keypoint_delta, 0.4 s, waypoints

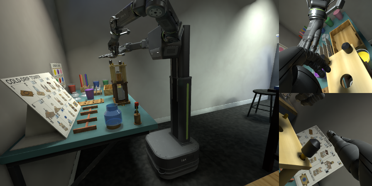R -256 -4 1059, -21 88 -42, -39 -47 -79, 25, tips 47 88 62, 23 121 81, 4 129 86, -15 122 82, -33 103 71. L -162 -70 936, -2 100 1, 52 2 -86, 38, tips 12 -14 104, 20 -64 105, 5 -64 105, -8 -34 55, -18 -33 50. Base. Camera 1032, -2 24 97, 100 7 0

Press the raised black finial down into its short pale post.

R524514435517503499531499485t500500501i500501499m500500500r500500500 L568540412506500494501502502t500500500i500500500r500500500l500499499 B500500500
